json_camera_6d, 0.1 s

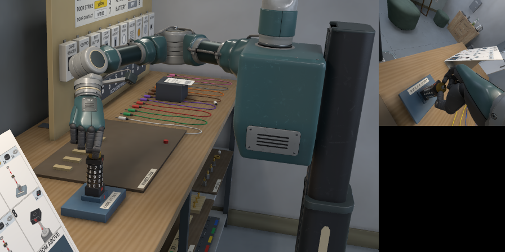R -221 70 1223, -9 95 31, 21 32 -92, 12, tips 17 28 106, 18 66 107, 6 44 71, -10 40 63, -21 39 57. Base. Camera 605, 6 -94 -32
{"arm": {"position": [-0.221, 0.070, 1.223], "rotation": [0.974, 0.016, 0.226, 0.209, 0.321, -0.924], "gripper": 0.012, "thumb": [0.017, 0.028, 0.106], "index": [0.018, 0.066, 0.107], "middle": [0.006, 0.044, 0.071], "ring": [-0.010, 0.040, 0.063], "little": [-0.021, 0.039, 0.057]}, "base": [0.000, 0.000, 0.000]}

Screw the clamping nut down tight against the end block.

{"arm": {"position": [-0.221, 0.070, 1.223], "rotation": [0.978, 0.135, -0.157, -0.190, 0.290, -0.938], "gripper": 0.000, "thumb": [0.021, 0.053, 0.093], "index": [0.022, 0.044, 0.094], "middle": [0.006, 0.044, 0.068], "ring": [-0.010, 0.040, 0.061], "little": [-0.020, 0.039, 0.055]}, "base": [0.000, 0.000, 0.000]}
